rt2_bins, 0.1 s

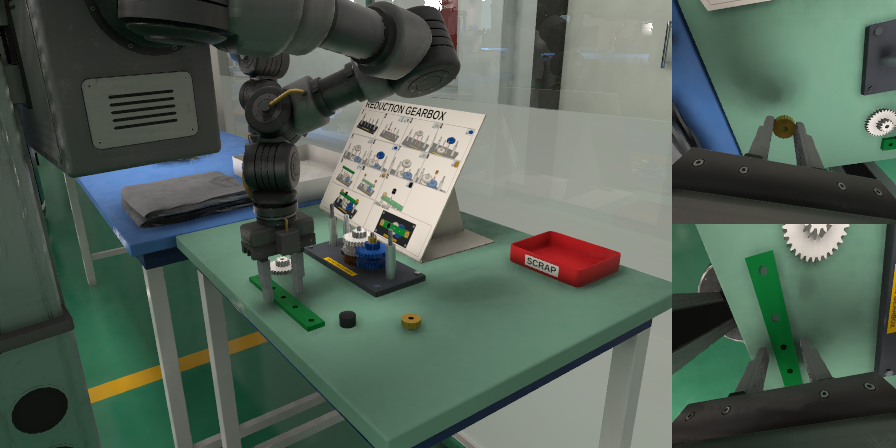R 260 -70 824, 0 0 -100, 100 -9 0, 45. L 422 234 893, 0 0 -100, -49 -87 0, 28. Base. Camera -143 -775 1220, 56 76 -33, 80 -60 -5

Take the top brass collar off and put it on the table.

0 131 128 142 128 128 128 152 128 128 128 128 128 128 255 128 128 128
